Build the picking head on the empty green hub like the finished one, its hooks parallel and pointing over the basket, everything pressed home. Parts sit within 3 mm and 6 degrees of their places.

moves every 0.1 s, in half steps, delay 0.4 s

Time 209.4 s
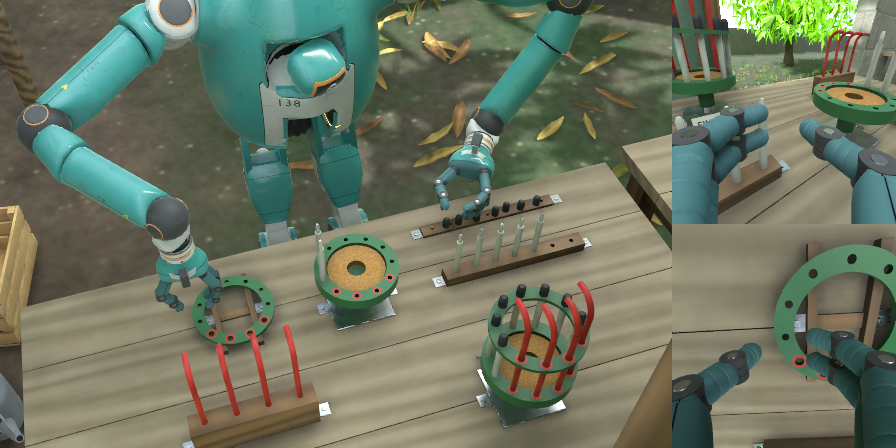C549 R421800462501600499596499529037t500472646i512527647m488527647e361730507 L549785506465507407406500535025t500522645i512479647m488480646e603719584

L596520515
L588530502500498500500
L563532486
L534530476
L513520482
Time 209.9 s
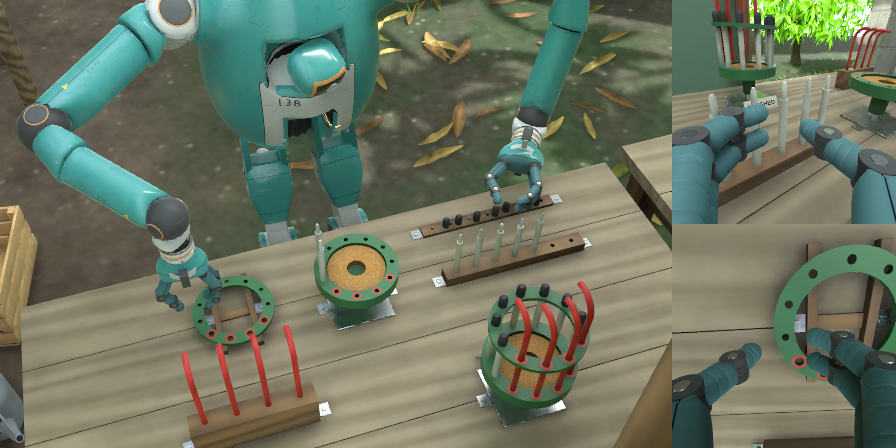C549 R421799462501600499596499529037t500472646i512527647m488527647e361730507 L576789513468507406405501532025t500522645i512479647m488480646e605716595

hold
hold
hold
L493500481500498500500e498500485
L487500460t500496500i500505500m500504500
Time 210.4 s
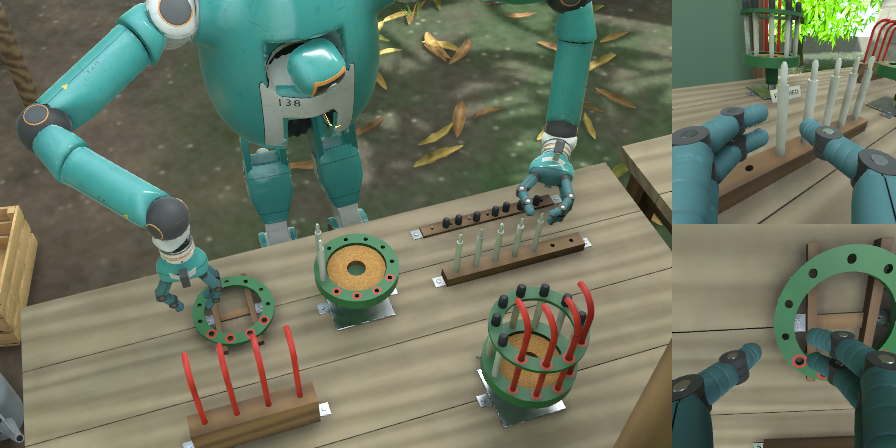C549 R421799462501600499596499529037t500472646i512527647m488527647e361730507 L591797510468507405405501532025t500522645i512479647m488479646e604723592

L484500454t500495500m500505500
L487498463i500505500
L491500479t500495500i500506500m500505500
L498500493t500495500i500506500m500505500
Lt500495500i500506500m500505500
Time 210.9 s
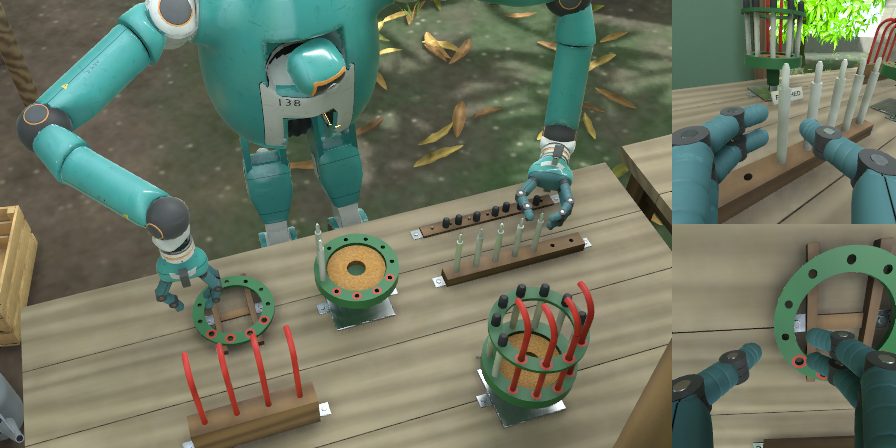C549 R421799462501600499596499529037t500472646i512527647m488527647e361730507 L589797506469507405405501531024t500521645i512479647m488480646e604723589

Lt500495500i500506500m500505500
Lt500499499i500502499m500501499
Lt500492496i500506497m500505497
Lt500485492i500511494m500510495
Lt500481490i500514493m500514494
